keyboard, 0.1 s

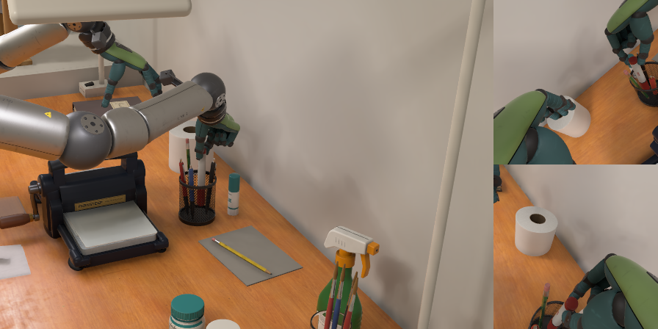R -57 749 1607, -23 97 13, 48 0 87, 4, tips 15 32 125, 16 59 126, 6 44 68, -10 40 60, -21 40 54. L -224 676 1702, 0 100 0, -93 0 -37, 96, tips 15 12 123, 21 -106 124, 4 -106 125, -13 -107 122, -28 -104 102. Camera 1665, 2 44 90, 100 -5 0

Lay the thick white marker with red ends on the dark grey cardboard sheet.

R> r20 w2 x4 middle 0 0 -1
